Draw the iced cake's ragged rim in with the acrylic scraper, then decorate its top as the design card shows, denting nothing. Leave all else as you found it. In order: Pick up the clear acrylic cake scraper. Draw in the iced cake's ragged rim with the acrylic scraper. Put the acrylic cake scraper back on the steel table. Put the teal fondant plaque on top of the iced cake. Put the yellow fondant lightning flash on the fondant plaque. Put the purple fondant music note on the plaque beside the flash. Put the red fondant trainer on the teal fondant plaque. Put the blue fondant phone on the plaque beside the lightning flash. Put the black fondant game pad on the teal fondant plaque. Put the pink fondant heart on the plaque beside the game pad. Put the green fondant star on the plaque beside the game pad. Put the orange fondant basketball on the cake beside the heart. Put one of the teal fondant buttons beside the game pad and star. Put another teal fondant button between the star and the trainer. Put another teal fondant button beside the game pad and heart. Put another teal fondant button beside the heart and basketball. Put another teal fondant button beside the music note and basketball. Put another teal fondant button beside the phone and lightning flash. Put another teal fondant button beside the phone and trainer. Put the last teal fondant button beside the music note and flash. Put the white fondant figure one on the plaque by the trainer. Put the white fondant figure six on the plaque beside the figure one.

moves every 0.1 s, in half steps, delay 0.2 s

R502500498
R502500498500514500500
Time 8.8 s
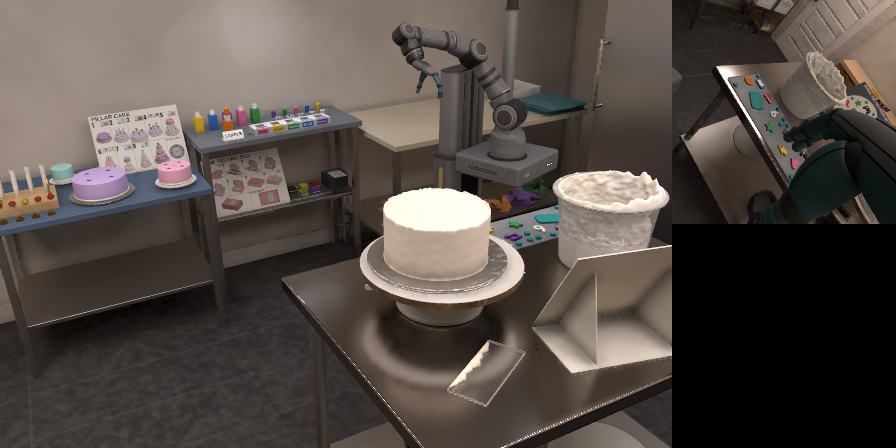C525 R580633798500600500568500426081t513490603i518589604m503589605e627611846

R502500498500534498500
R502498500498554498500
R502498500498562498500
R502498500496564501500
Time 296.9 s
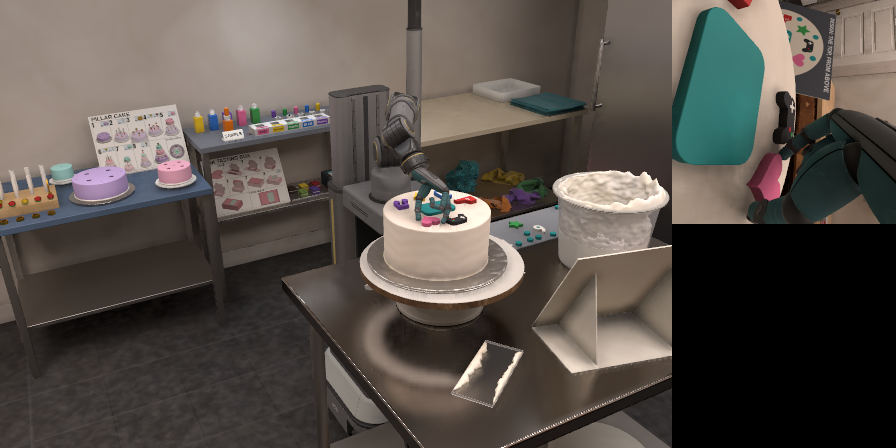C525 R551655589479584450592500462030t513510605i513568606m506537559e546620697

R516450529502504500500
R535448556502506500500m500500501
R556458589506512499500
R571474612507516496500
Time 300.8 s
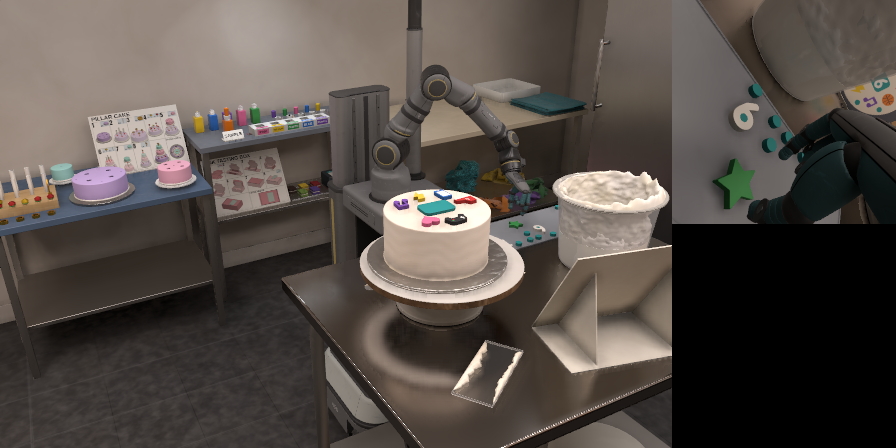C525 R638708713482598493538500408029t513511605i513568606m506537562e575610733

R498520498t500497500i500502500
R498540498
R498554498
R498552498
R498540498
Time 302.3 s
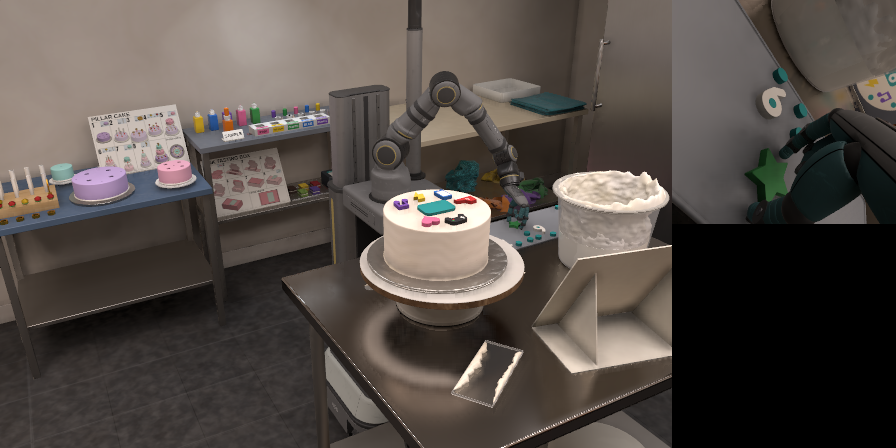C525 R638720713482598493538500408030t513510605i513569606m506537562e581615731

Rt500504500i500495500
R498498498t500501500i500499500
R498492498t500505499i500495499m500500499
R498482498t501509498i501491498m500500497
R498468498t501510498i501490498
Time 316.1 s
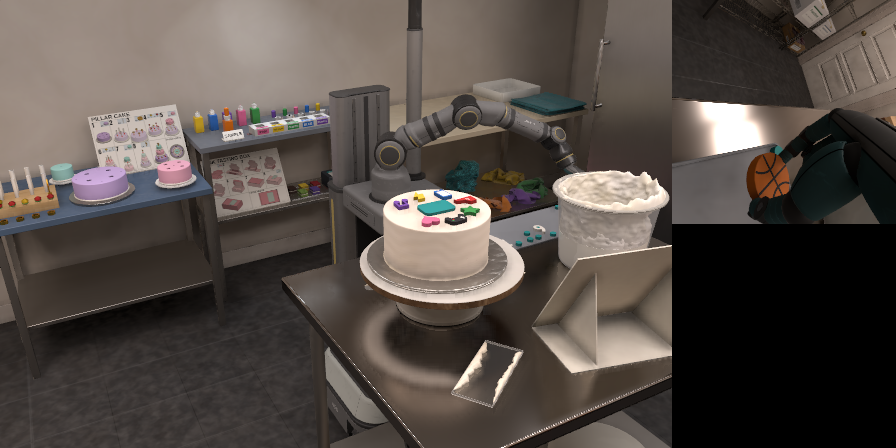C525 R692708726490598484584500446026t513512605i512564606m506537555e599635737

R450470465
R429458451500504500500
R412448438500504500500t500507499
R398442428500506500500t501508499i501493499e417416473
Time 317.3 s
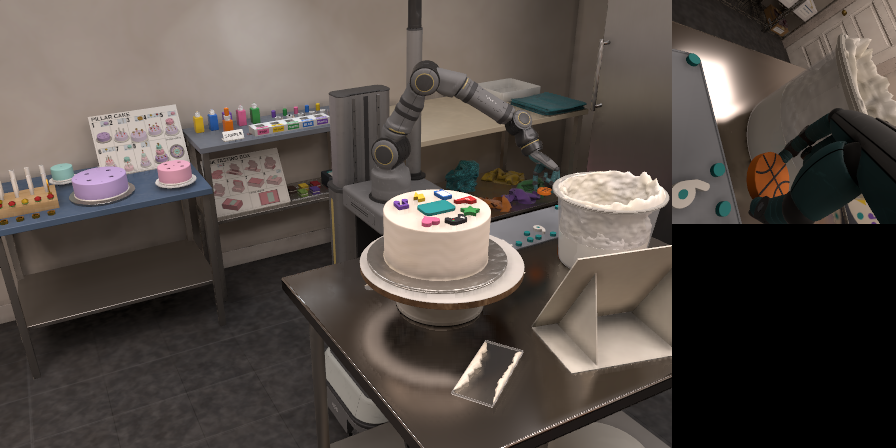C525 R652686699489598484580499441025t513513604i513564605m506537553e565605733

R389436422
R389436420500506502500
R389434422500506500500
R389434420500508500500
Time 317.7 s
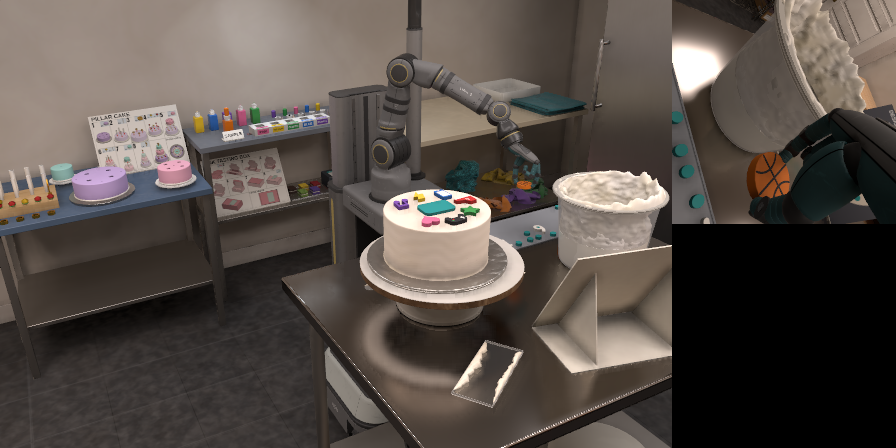C525 R632674685488598485578500437025t513513604i513564605m506537553e550600740

R389434422
R389436420500506502500
R389436422500506502500
R389436422500508502500
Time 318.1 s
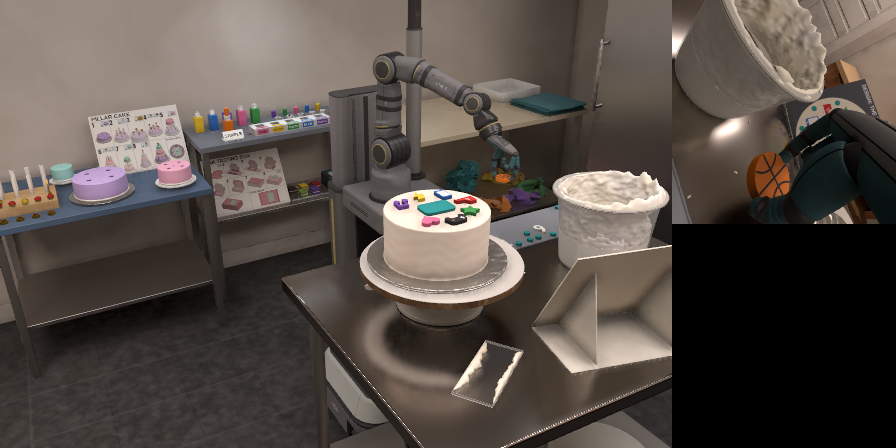C525 R613663672488598485575499434025t513513604i513564605m506537553e541600747

R389438420
R390444416500506500500
R391454409500506500500
R395466400500508500500
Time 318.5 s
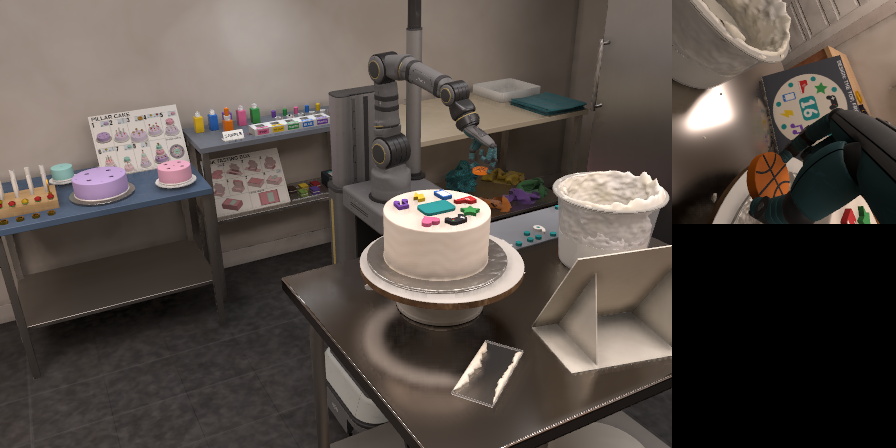C525 R593652658487598486573500431025t513513604i513564605m506537553e538600748

R398480394500508502500
R401492389
R402500387498506502500
R406502384498506500500
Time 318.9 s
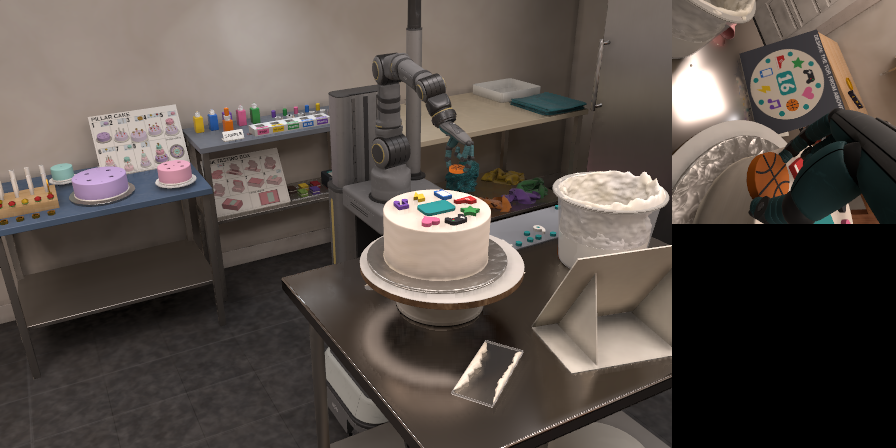C525 R574645642487598487570500429025t513513604i513564605m506537553e541600740

R406504384498508500500
R406504384
R409508389498506500500
R419512400
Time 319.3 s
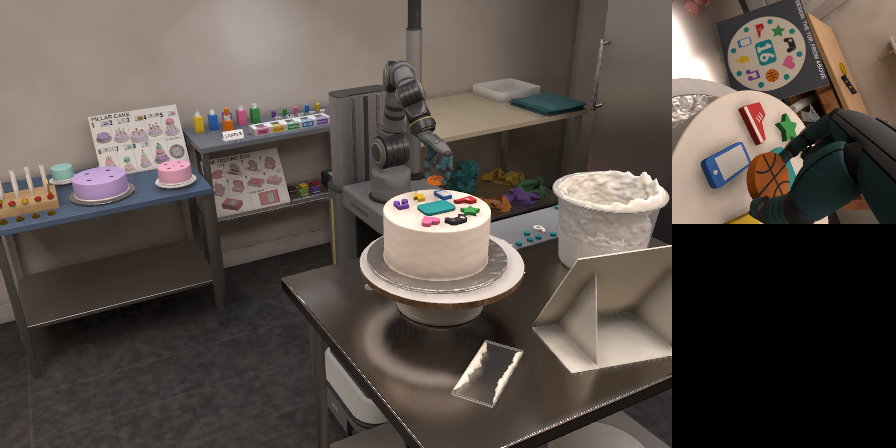C525 R557645622486598488567501426025t513513604i513564605m506537553e547604723

R433524417498504498500
R452536440
R468544461498502500500
R486542482
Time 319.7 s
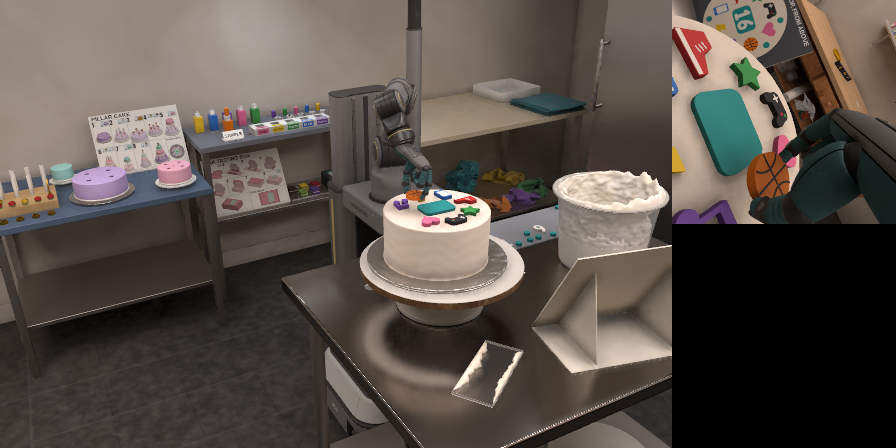C525 R542647604486598488565501424025t513513604i513564605m506537553e544615703

R495530493t501510499i501490498m500500499
R500516500t501506499i500493499
Rt501505500i500495500m500500501
Rm500500502
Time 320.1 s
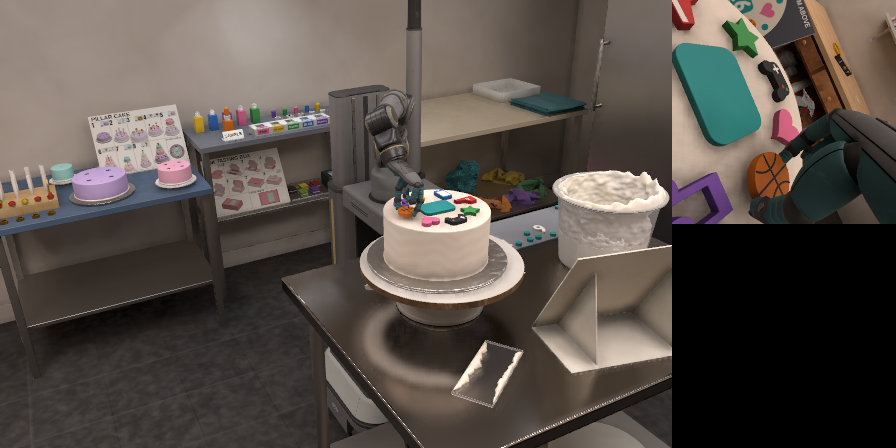C525 R538654599485598488565500424025t513513604i513564605m506537553e542618698

Ri501494499m500500503
hold
Rt500503500i500497500m500500501
Rt500501500i500501501m500500498
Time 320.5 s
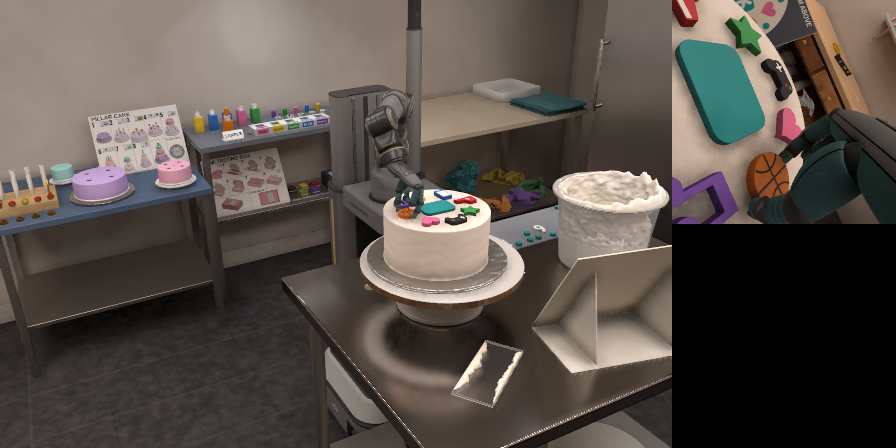C525 R538655599485598488565500424026t513512605i512564606m506537555e542618699

Rt500499500i500501500m500500498
Rt500498500i500502500
Rt500497500i500502500
Rt500497500i500503500
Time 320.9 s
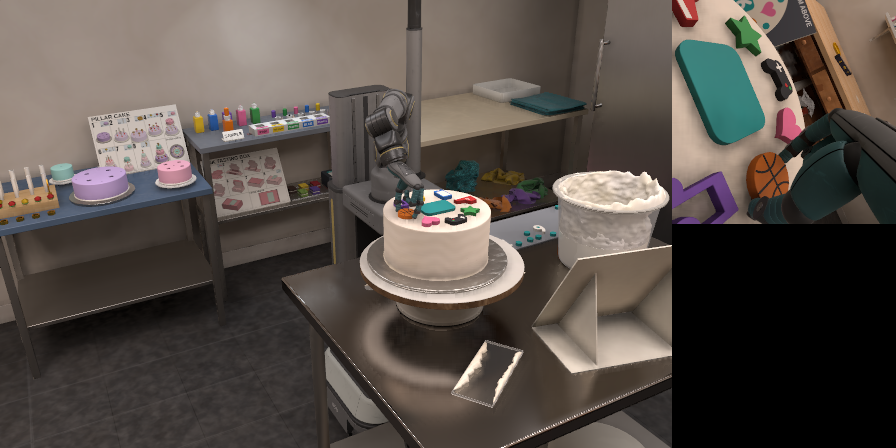C525 R538655599485598488565500424027t513512605i512565606m506537554e542618699

Rt500497500i500505500m500499503
Rt500499500i501503500m500500505
Rm500500505
Rm500500505
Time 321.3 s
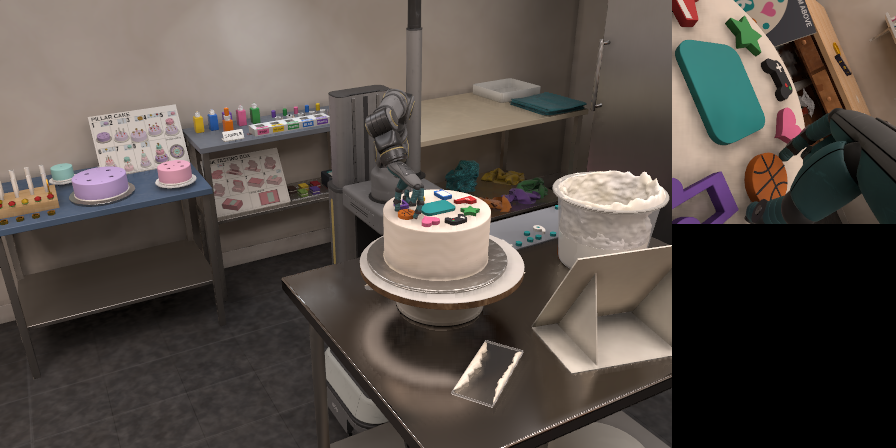C525 R538655599485598488565500424032t513509605i512569606m506537554e542618699

R500490500t499500500m500500504
R502474500
R514458511
R536448530498498500500
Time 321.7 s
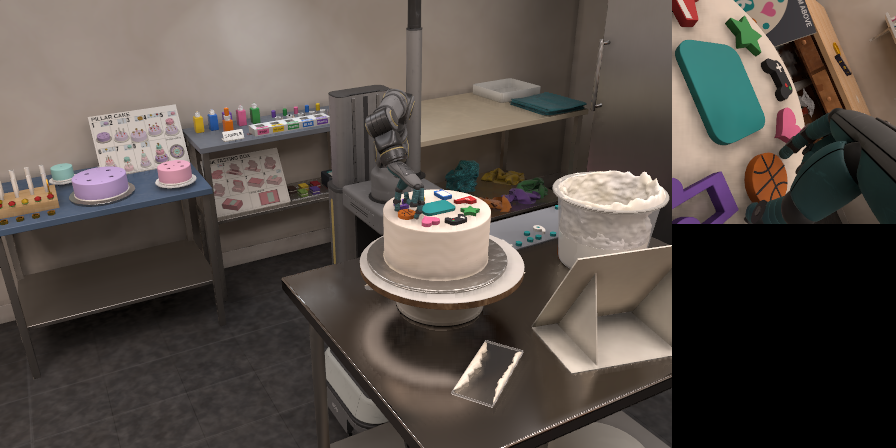C525 R538655599485598488565500424033t513508605i513570606m506537561e542618699

R566454554496496503500
R592468576495494505500
R608484591495494507500
R613492598495492507500
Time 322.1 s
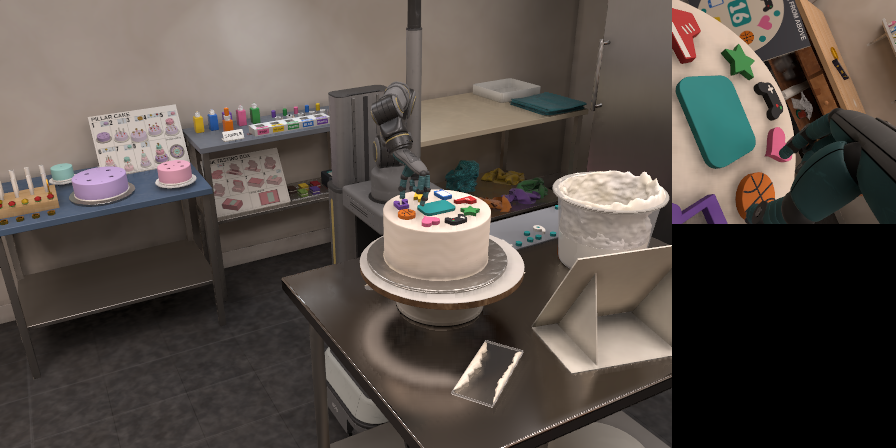C525 R543647603485598486565500424033t512508605i513570606m506537562e545614703

R615494598495492507500
R615496598493492507500
R615498598493492507500
R615502598493492507500
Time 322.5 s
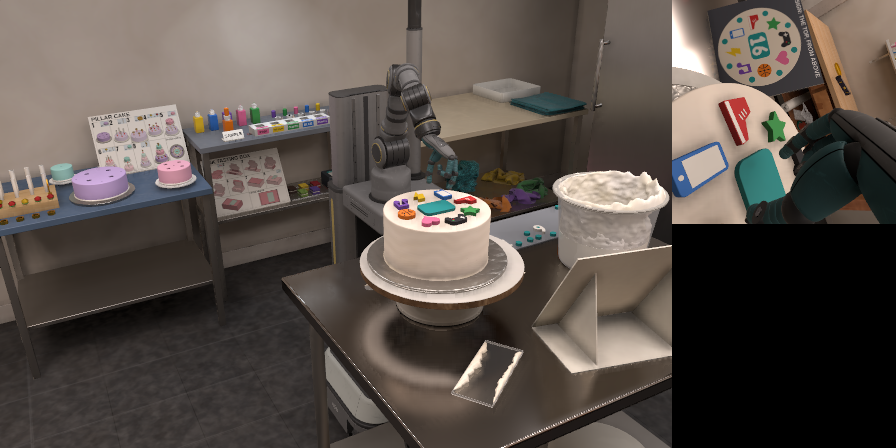C525 R563645620481597482569500427033t512508605i513570606m506537562e548604723

R611512597495492507500
R608530595495492507500
R600552593495492507500
R593572590493492507500
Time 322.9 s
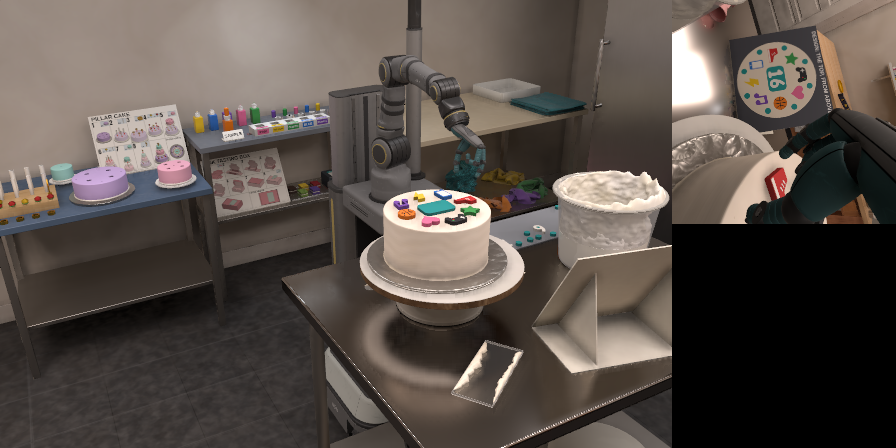C525 R583645637478595476572500431033t512508605i513570606m506537562e544600737

R586586585493492505500
R581594582493492505500
R579596582493492505500
R577598583493492505500
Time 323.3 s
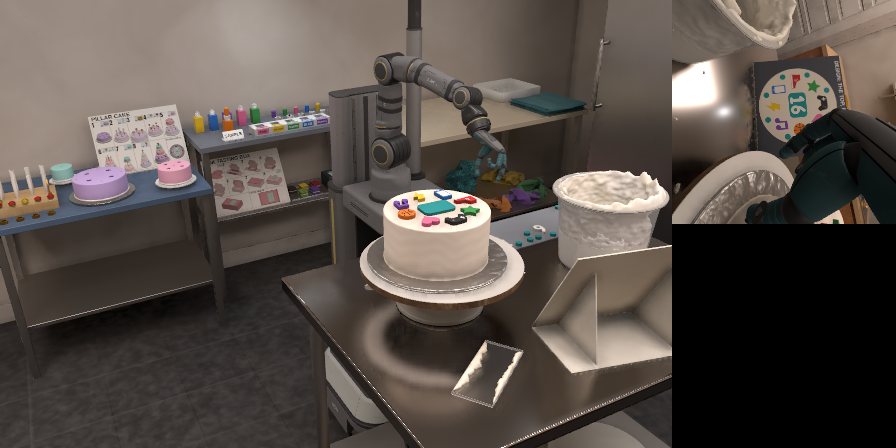C525 R600656653475592471575500434033t512508605i513570606m506537562e542600742

R579598582493492505500
R579598582493492505500
R579598582493492505500
R577596583493492505500
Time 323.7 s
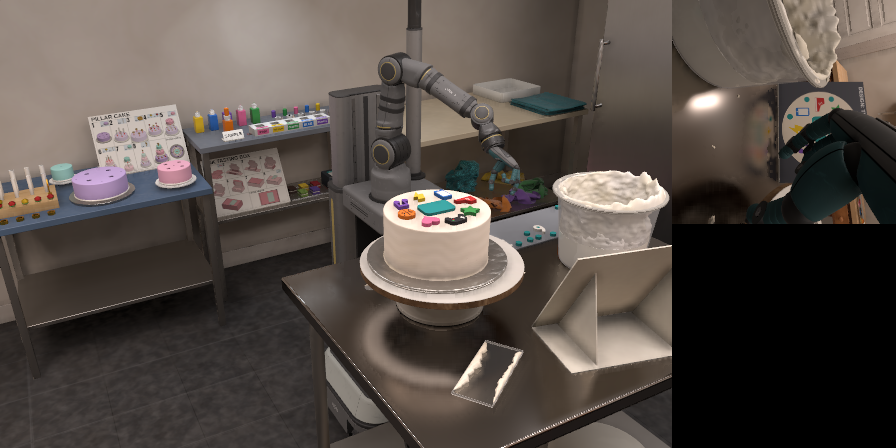C525 R614673667473590466578500438033t512508605i513570606m506537562e547600741

R575594581493492504500
R574590577493492504500e588530483
R567584570493492504500
R559574562494494503500
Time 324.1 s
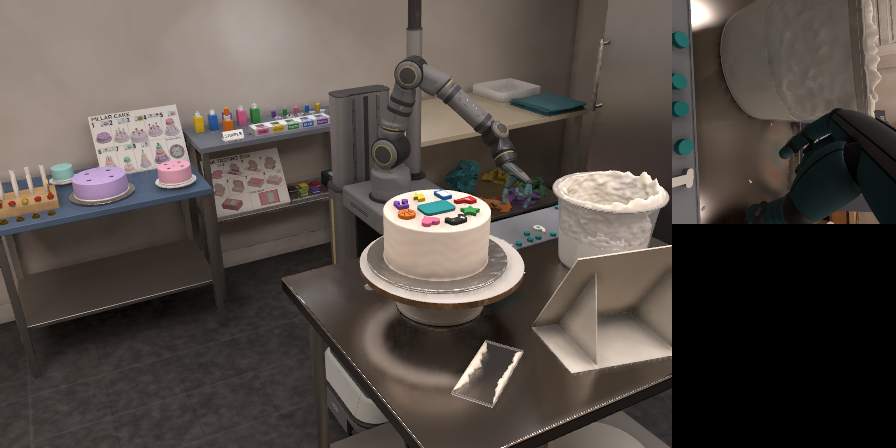C525 R628691682471587460581501442033t512508605i513570606m506537562e559603735

R546560550494494503500
R538546539
R525532526
R513516512
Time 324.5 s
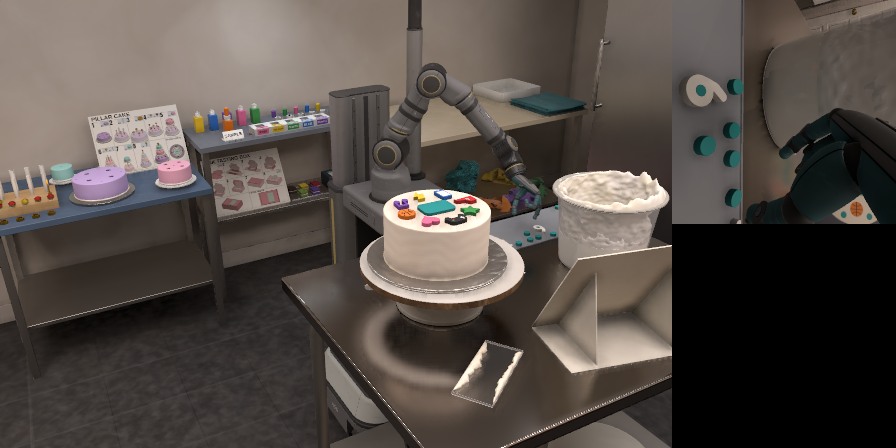C525 R639704693470584455584500445033t512508605i513570606m506537562e573609734

hold
hold
hold
hold
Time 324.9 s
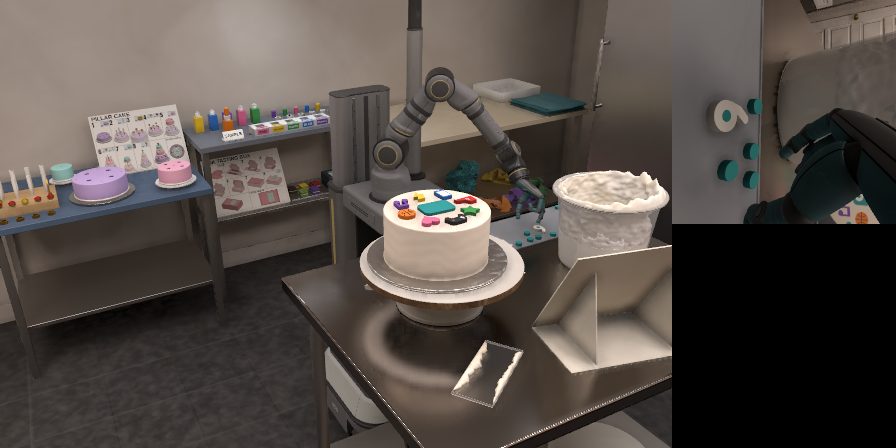C525 R643709697471584454584500446033t512508605i513570606m506537562e578612734

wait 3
R497512496t500504500i500497500
R497526496t500510500i500491500
R497538496t500511500i500490500
R498540498t500504499i500496499
R498538498t502518496i502483496m500500499
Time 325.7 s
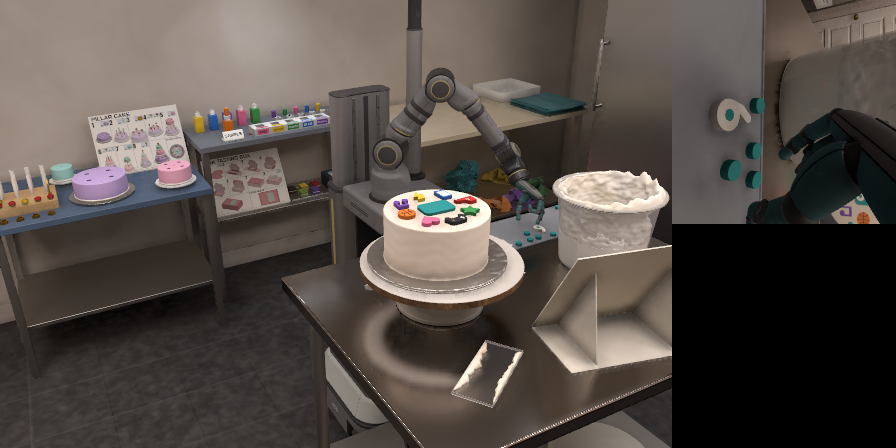C525 R643710697471584454584500446028t512512605i513567606m506537562e579612733

R498534498t500501499i500497499m500500501
R498528498t501510498i501487497m500500499
R500520498t499495501i499506501m500500501
R500512498
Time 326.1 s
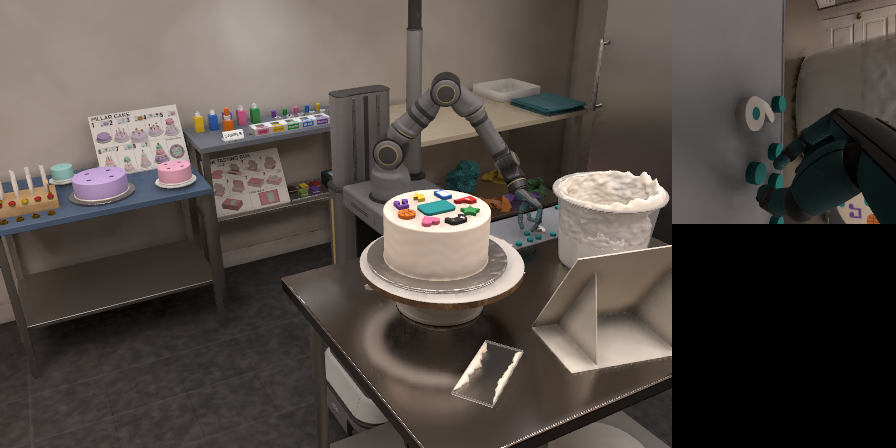C525 R643717697471584454584500446008t513525603i514553604m506537561e583616733

Rt500494502i499508502
Rt500497501i499503501
hold
hold
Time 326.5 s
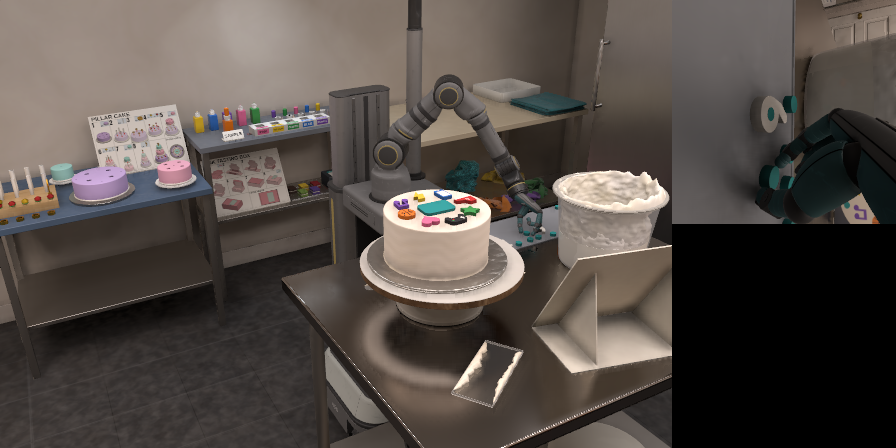C525 R643720696471584454584500446014t512521604i513558605m506537562e585617732

Rt500505500i500497500
Rt500506500i500494500
Rt500506500
Rt501505500i501494500
Rt501505500i501494500
Rt501501499i501497499
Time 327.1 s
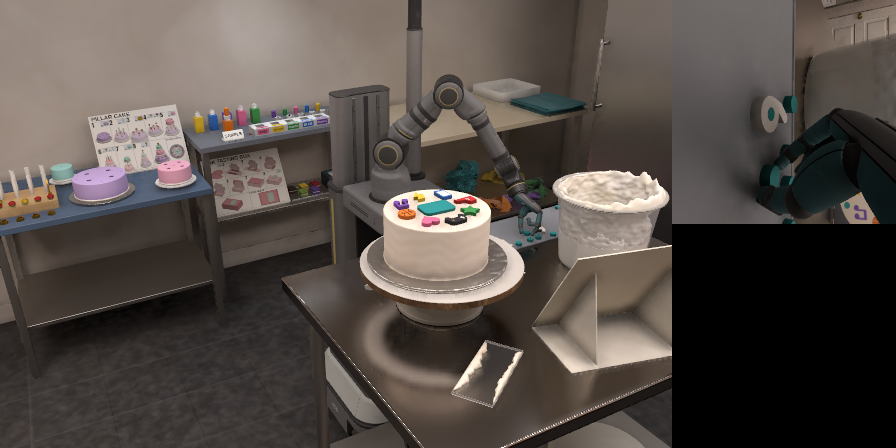C525 R643720696471584454584500446010t512524605i512555606m506537562e585617732

Rt501505498i501494498m500500499
Rt500507497i501492497m500500497
Rt500507498
Rm500500497
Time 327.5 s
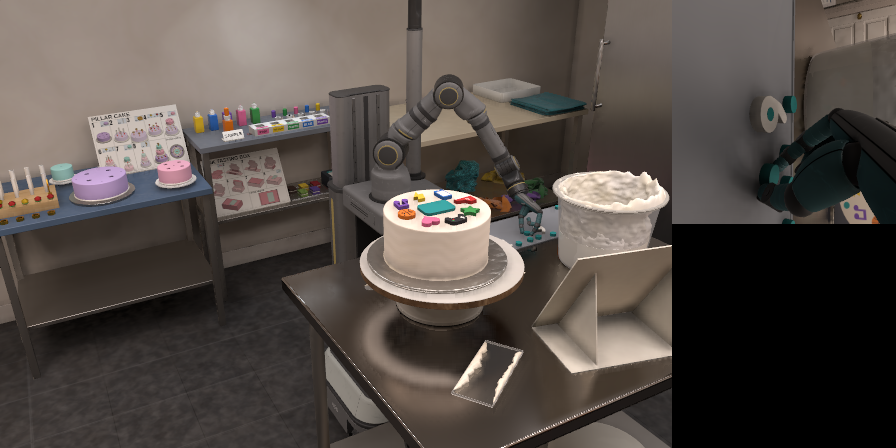C525 R643720696471584454584500446007t513525604i513553606m506537562e585617732

R498494498t501504499i501496499m500500497
R498486498
R498474498
R498464500t500504499i500496499
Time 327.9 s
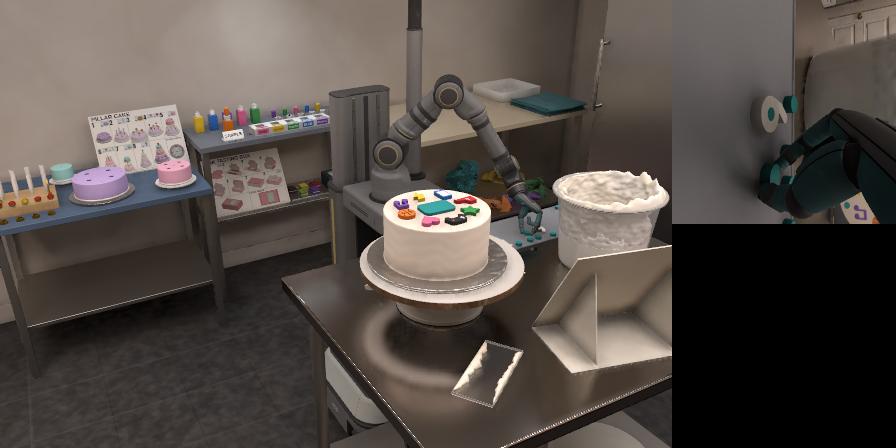C525 R643720697471584454584500446007t512526604i513553605m506537559e585617732

R500454500
R500446498
R500452498
R497470496
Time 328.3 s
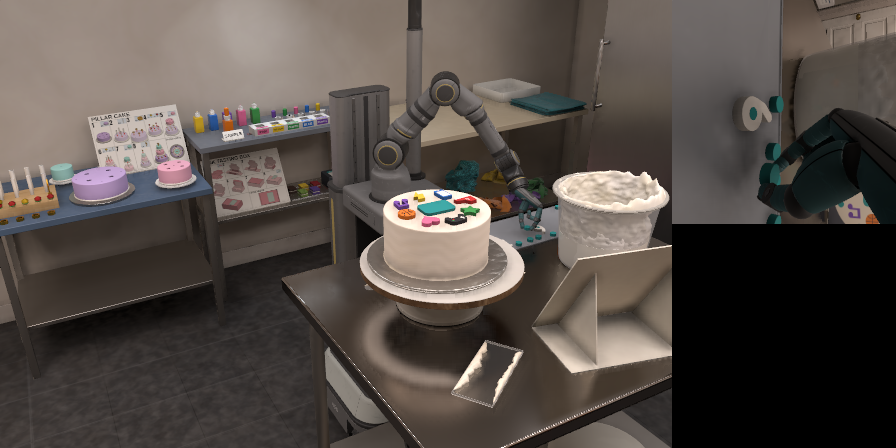C525 R643715697471584454584500446007t513526604i513553605m506537557e581614733

R498488498
hold
hold
R487486486
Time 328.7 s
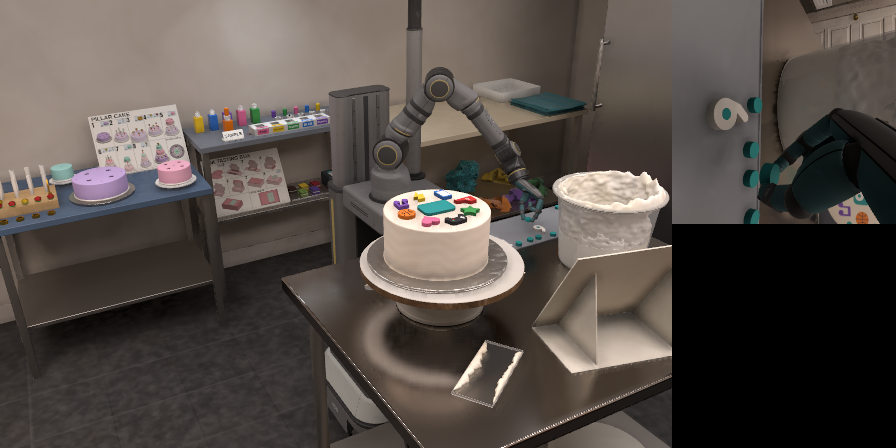C525 R643709697471584454584500446007t513526604i513553605m506537557e578612734

R472468471498502500500
R454446450500504500500
R441430436500506500500
R430418424500508500500
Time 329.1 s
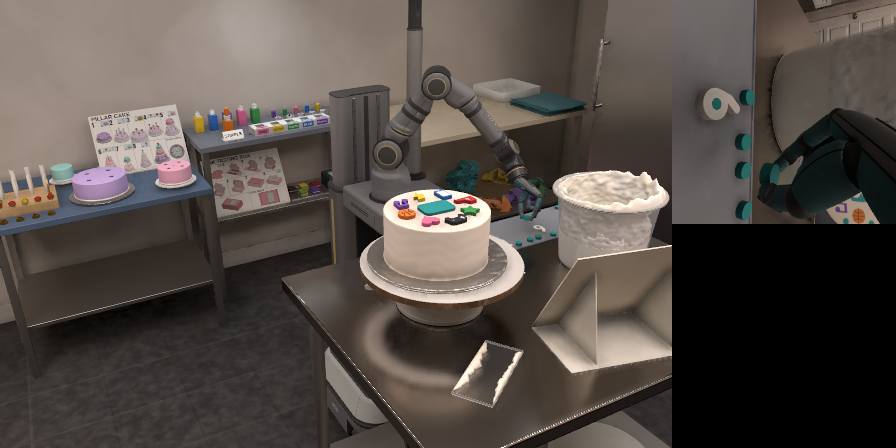C525 R640705694471584454584500446007t513526604i513553605m506537557e576610734

R423410417500510500500
R418406414500510500500
R418404412500510500500t500505499i501495499
R418404414500510502500t500506499i501494499m500500499
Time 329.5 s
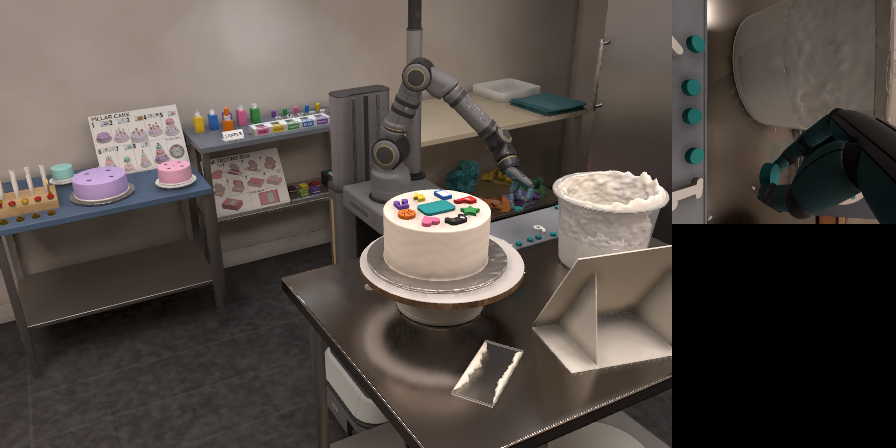C525 R628691681469584456581500442007t513526604i513553605m506537557e562604735

R418404412500512502500m500500498
R418404414500510500500t501507498i501493498
R418404414498510500500m500500498
R420404414498510500500
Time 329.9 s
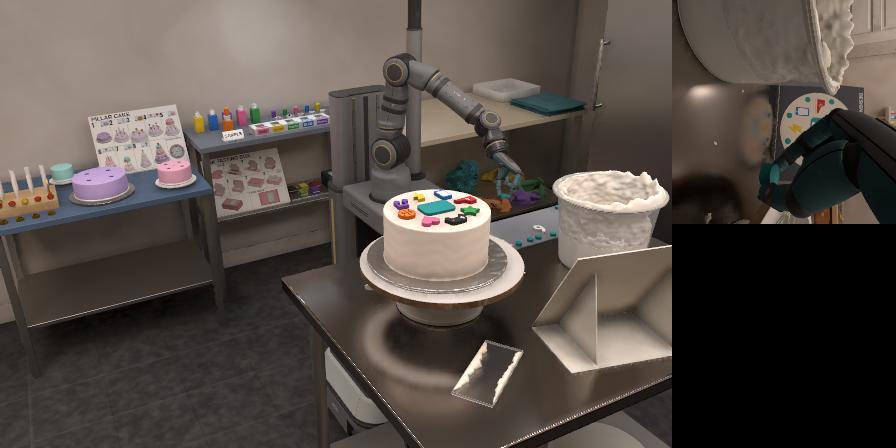C525 R613674666466584458578500437007t512526604i513553606m506537556e549600740

R420406412500510502500
R421410408500510502500
R422414401500510502500
R429430390498510500500
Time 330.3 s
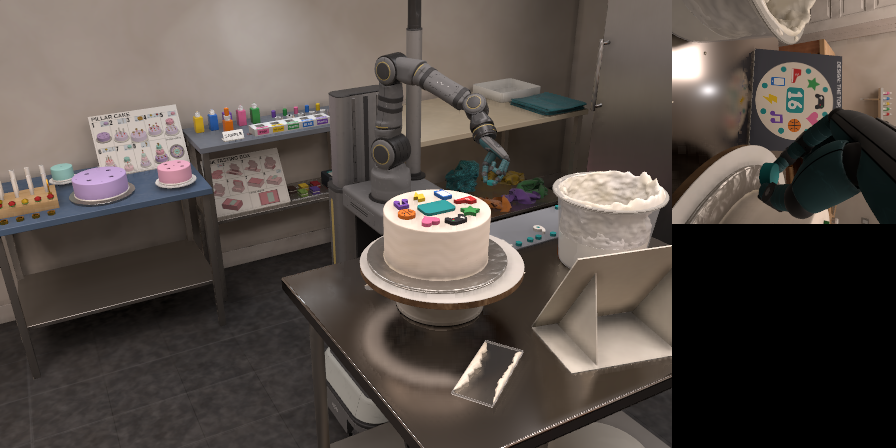C525 R599657651463584460574500432006t513526604i513552605m506537555e543600742

R439448375498510500500
R450472361498508500500
R461488353500508500500
R468500349498508500500
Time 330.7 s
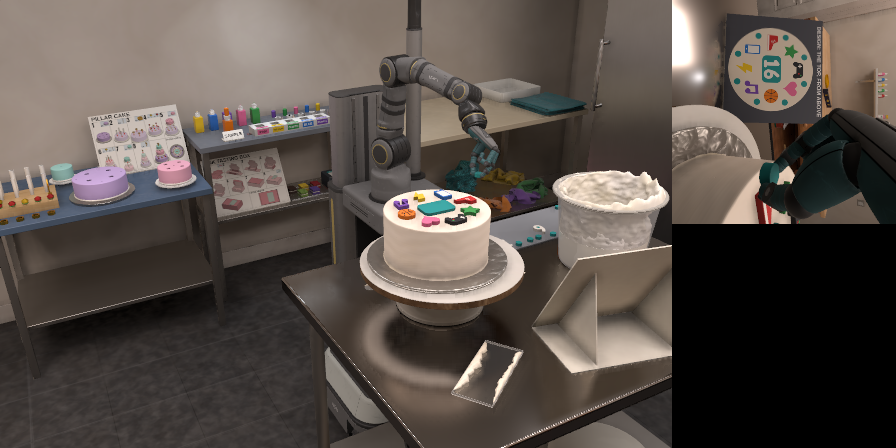C525 R587646632461584463569500428006t513526604i513552605m506537554e546600737

R471506351498510500500
R473512363498508500500
R476520378498506500500
R482534406
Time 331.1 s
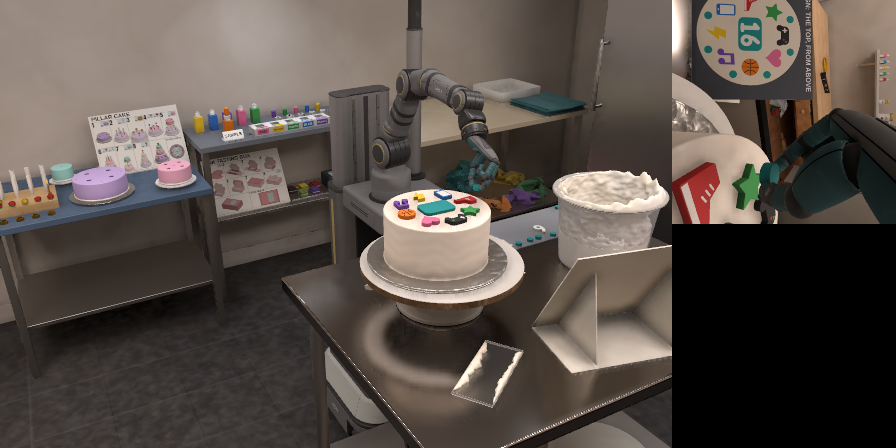C525 R580645606459584465565500424006t513526604i513552605m506537554e556607718

R487546435
R493548465
R497540484t501506499i501494498
R499524496t500504500i500496499m500500501
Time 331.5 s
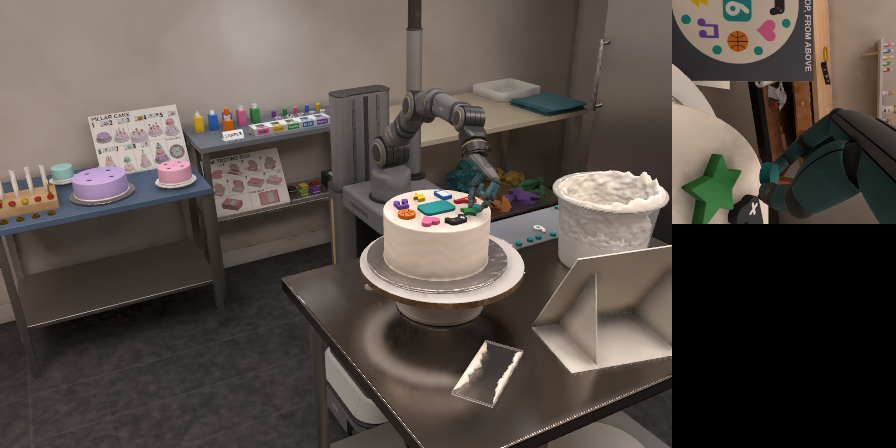C525 R577651590458584466564500423006t513526604i513552605m506537554e559619701

R500510500
Rm500500502
hold
hold
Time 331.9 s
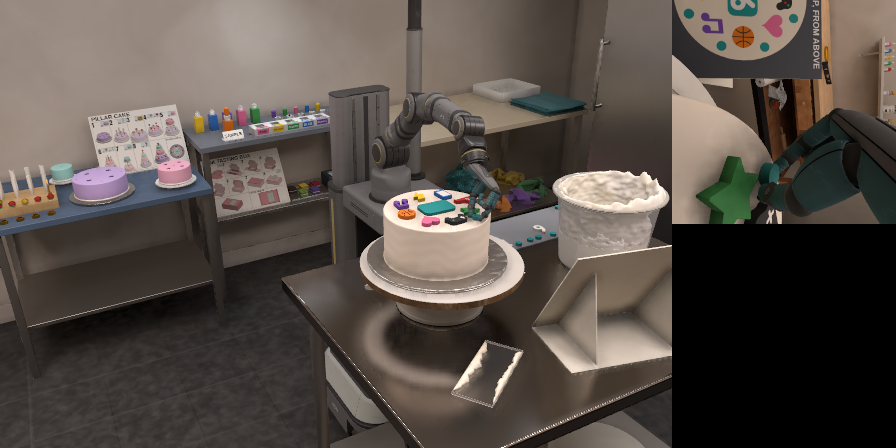C525 R577655589458584465564500423007t512526605i513553605m506537555e559620700

hold
hold
R500500500
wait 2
Rt500502499i500498499
Rt500499500i500499500
Ri500501500
Rt500498500i500502500
Rt500498500i500503500
Rt500497500i500503500
Rt500497500i500503500m500500502
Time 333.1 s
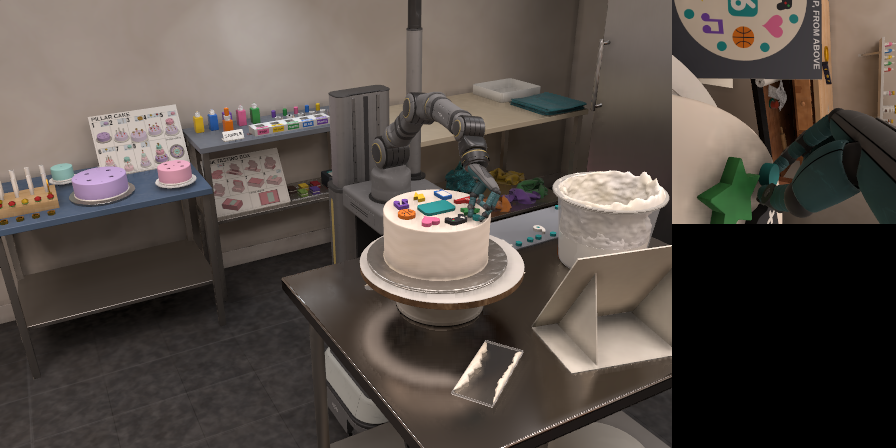C525 R577655589458584465564500423009t512524605i513554605m506537556e559620700

hold
Rm499501503
Rm499500502
R498490502t501500500
R498474502m500500502
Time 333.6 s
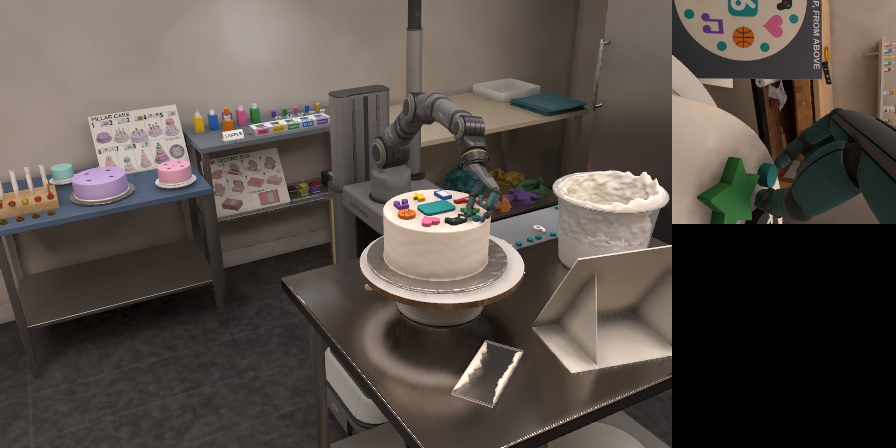C525 R577655589458584465564500423014t512521605i513558605m505537559e559620700

R504456520502500498500
R511448545505498495500
R522452581508492490500i500499500m500500501
R528466613513488485500
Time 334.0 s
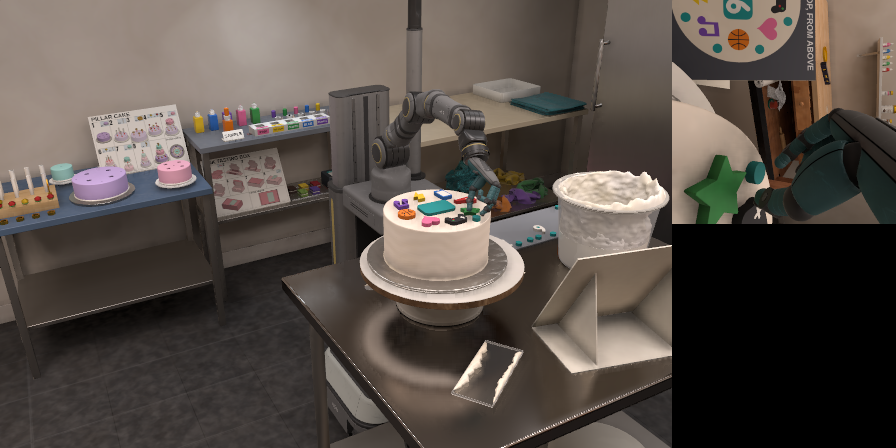C525 R577651591458584466564500423015t513521605i513558605m505537561e559620700

R534480634519484480500
R534488642522482477500m500499501
R538498643524480479500
R544508640524482479500
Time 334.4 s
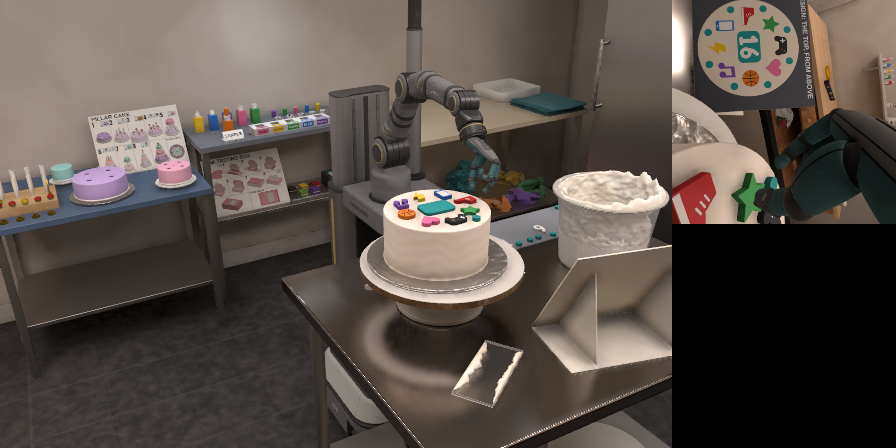C525 R583645610469590469569499428014t513521605i513557605m505537561e555609714

R552528630527482480500
R562550616527482480500
R570574598527480480500
R575592583527480480500
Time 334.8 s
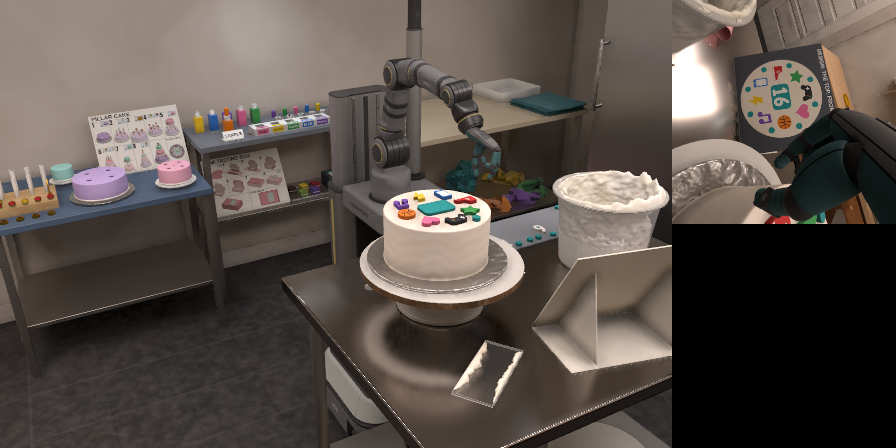C525 R592647635484596479577499436014t513521605i513557605m505536562e548602730

R578600574527482482500
R579604568528482484500
R578604566528482484500
R578606566528482484500
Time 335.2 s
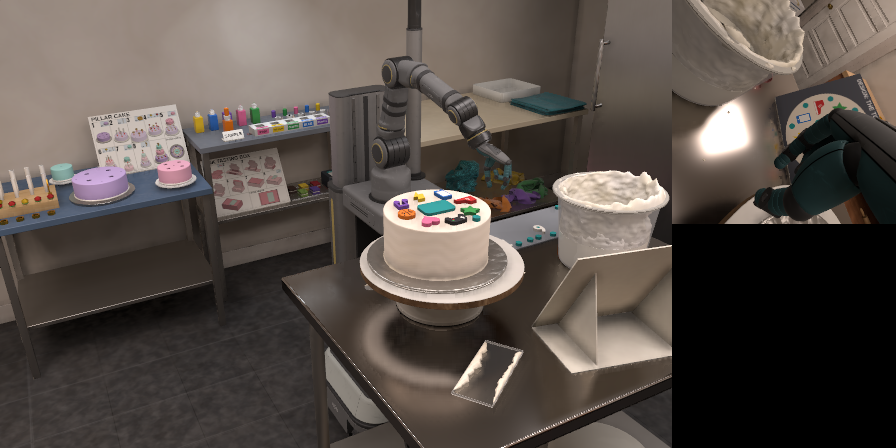C525 R605663651496600494584500445014t513521605i513557605m505536562e547601733

R578606566528482484500
R578604566528482484500
R576602565528482486500
R574598563526482487500
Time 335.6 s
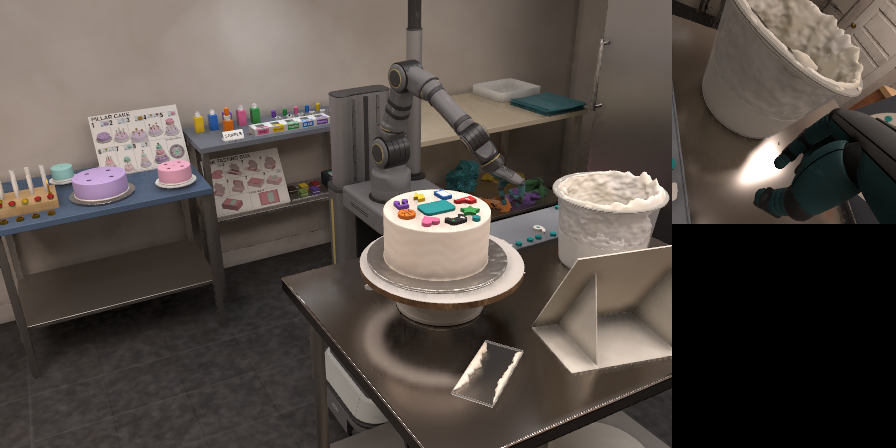C525 R620682663505599510589500455014t513521605i513557605m505536562e552603727

R568592558524484489500e545540440
R561580549522486489500
R551566541519488492500
R539550531515490495500
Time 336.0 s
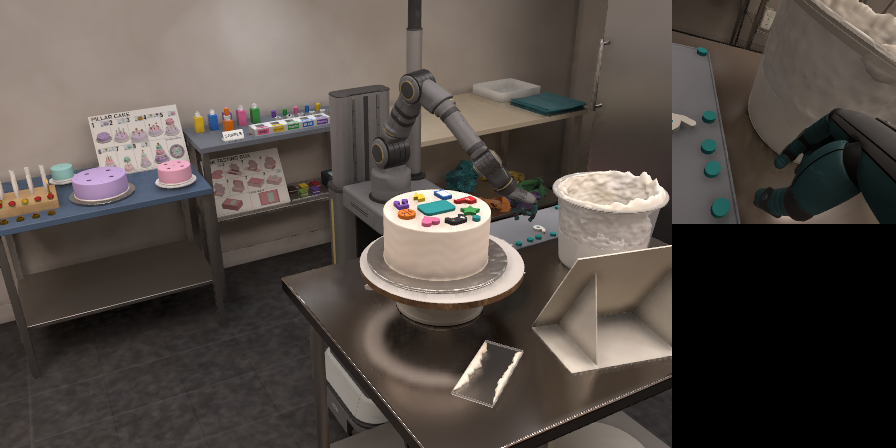C525 R633699675510596527594500465014t513521605i513557605m505536562e559608717

R525534522509494496500
R513518512
hold
hold
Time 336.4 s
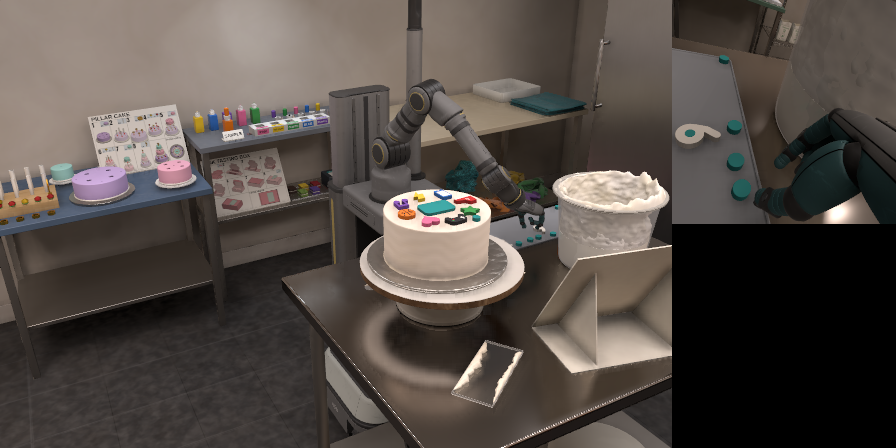C525 R640708680511593536595500470014t513521605i513557605m505536562e565615709

hold
R501512506
R503524514
R506536521
R506540521
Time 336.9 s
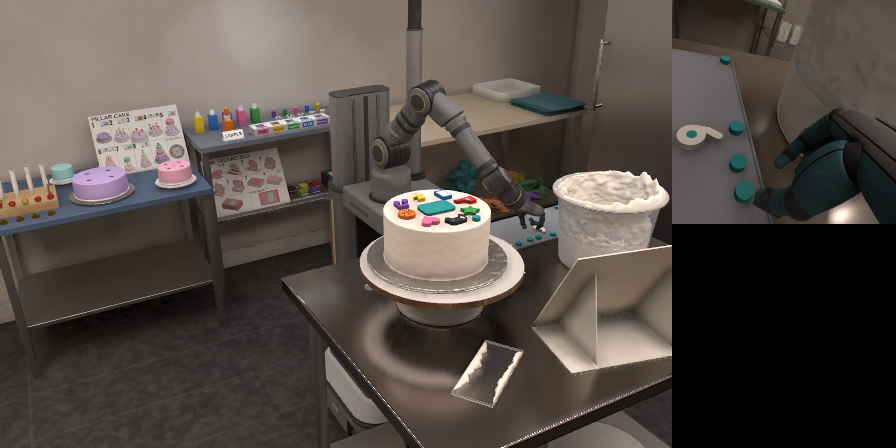C525 R641709681511593535595500470014t513521605i513557605m505536562e565615709

R505538515
R501534506
R498526500
R498520498
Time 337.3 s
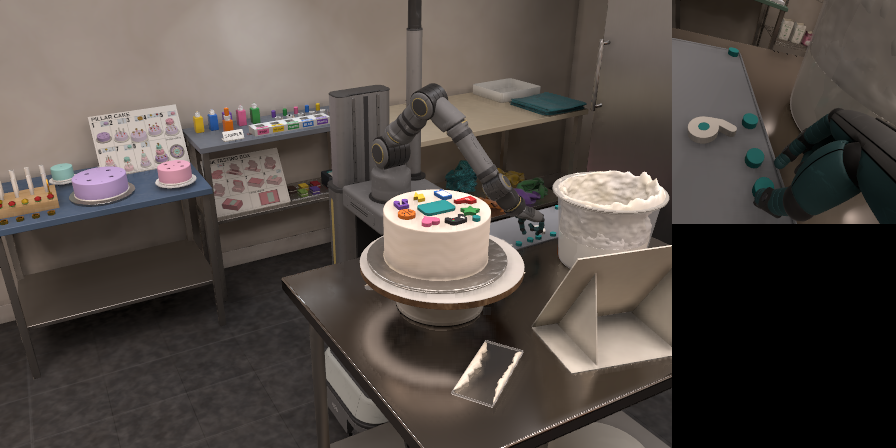C525 R642716685511593536595500470014t513521605i513557605m505536562e566618706

hold
R500504500
hold
hold
